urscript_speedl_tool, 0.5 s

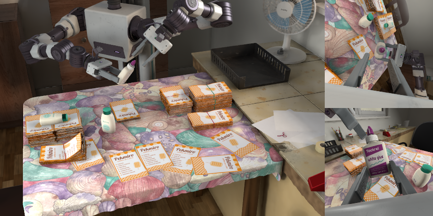R -183 755 1540, 85 24 -47, -43 -19 -88, 54. L -112 683 1551, -71 67 -24, -68 -56 47, 49. Camera 902, -1 50 86, 100 2 0

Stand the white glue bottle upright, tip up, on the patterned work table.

speedl(in_tool([0.000, 0.001, 0.000, 0.00, 0.01, 0.00]), a=5) # right
rq_move(145) # right
speedl(in_tool([0.000, 0.002, 0.124, 0.00, 0.00, 0.00]), a=5) # left
rq_move(135) # left
